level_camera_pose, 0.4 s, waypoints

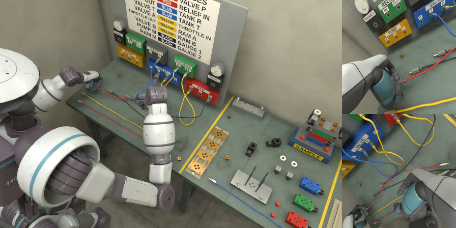R -169 1099 894, -83 41 38, 49 86 14, 16, tips 22 33 153, 23 83 155, 9 55 93. L -435 1231 1098, 4 100 6, -41 7 -91, 2, tips 24 -41 132, 27 -71 135, 9 -56 79. Base. Camera 2067, 1 80 59, 100 -2 0
R458775473417541538549586514016t500500500i500500500m500500500 L391808524504600506459507409002t500500500i500500500m500500500 B500500500

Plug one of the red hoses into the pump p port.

Rt500500501 L403796514514598513446518418000t502490497i502510495
